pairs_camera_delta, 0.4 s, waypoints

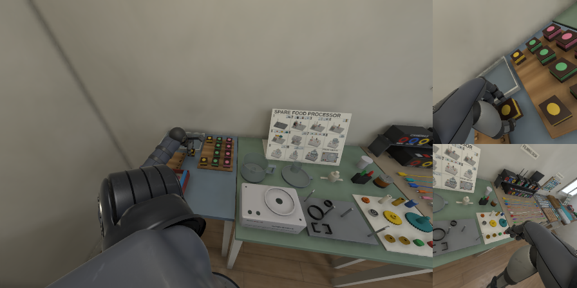R 489 179 262, 0 75 66, 81 -39 44, 96, tips 15 -12 123, 21 106 124, 4 106 125, -13 107 122, -28 104 102. L -146 39 838, 0 75 66, -8 66 -75, 20, tips 15 -23 124, 15 -71 125, 6 -44 68, -10 -41 61, -22 -40 55. Base. Head 54 41. Camera 660, 0 -75 -66

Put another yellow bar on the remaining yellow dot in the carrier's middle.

R: position x=+0 y=+0 z=+0 thumb thumb_x=+0 thumb_y=+0 thumb_z=+0 | L: position x=-66 y=+40 z=-56 rotation rx=-0.4 ry=+0.7 rz=+0.6 grip=-15 thumb thumb_x=+0 thumb_y=-3 thumb_z=+0 index index_x=+1 index_y=+5 index_z=-1 middle middle_x=+0 middle_y=+0 middle_z=+0 ring ring_x=+0 ring_y=+0 ring_z=+0 little little_x=+0 little_y=+0 little_z=+0 | base forward=+0 left=+0 turn_left=+0.0 | head pan=-0.1 tilt=+0.0
